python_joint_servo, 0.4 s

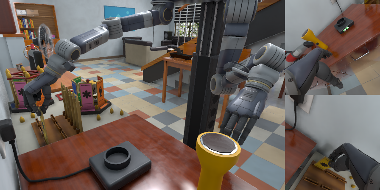R joints 4 76 -95 25 65 -39 36, 763 -107 898, 7 0 -100, 100 -1 7, 0, tips 15 39 124, 24 53 126, 6 54 125, -10 41 64, -21 39 57. L joints 28 1 22 117 27 -92 -43, 351 380 893, 0 0 -100, -100 0 0, 96, tips 15 12 123, 21 -106 124, 4 -106 125, -13 -107 122, -28 -104 102. Torso joints 621. Base. Camera 829 547 1181, -59 -72 -37, -78 63 1
right.servo_j([0.069, 1.334, -1.664, 0.444, 1.136, -0.679, 0.635])
right.gripper.move(0.000)
right.move_thumb(0.015, 0.039, 0.124)
right.move_index(0.024, 0.053, 0.126)
right.move_middle(0.006, 0.054, 0.125)
right.move_ring(-0.010, 0.041, 0.064)
right.move_little(-0.021, 0.039, 0.057)
left.servo_j([0.493, 0.022, 0.384, 2.046, 0.473, -1.614, -0.747])
left.gripper.move(0.096)
left.move_thumb(0.015, 0.012, 0.123)
left.move_index(0.021, -0.106, 0.124)
left.move_middle(0.004, -0.106, 0.125)
left.move_ring(-0.013, -0.107, 0.122)
left.move_little(-0.028, -0.104, 0.102)
torso.move(0.621)
base.move(0.000, 0.000, 0.000)

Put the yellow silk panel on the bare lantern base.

right.servo_j([0.110, 1.372, -1.657, 0.518, 1.123, -0.725, 0.653])
right.move_thumb(0.017, 0.053, 0.119)
right.move_index(0.022, 0.044, 0.122)
right.move_middle(0.005, 0.048, 0.123)
right.move_ring(-0.010, 0.041, 0.059)
right.move_little(-0.020, 0.039, 0.054)
left.servo_j([0.493, 0.022, 0.384, 2.048, 0.474, -1.614, -0.747])
